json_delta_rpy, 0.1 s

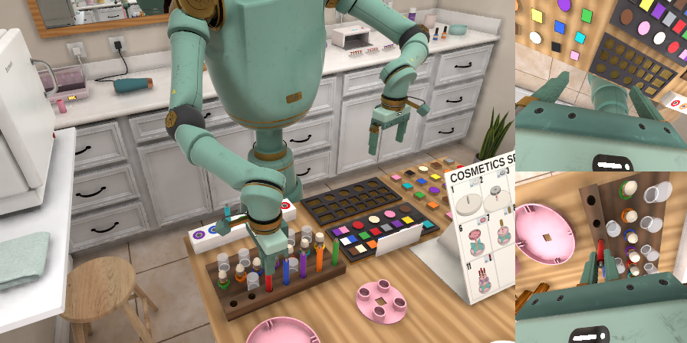R 501 -363 110, 0 0 -100, -98 18 0, 12. L 377 162 171, -1 0 -100, 0 -100 0, 110. Base. Camera 951 -650 713, -71 44 -55, 56 83 -6

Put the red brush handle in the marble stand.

{"right": {"position": {"x": -7.5, "y": 7.2, "z": 12.8}, "rotation": {"roll": -0.1, "pitch": -0.1, "yaw": 0.0}, "grip": 0.00}}
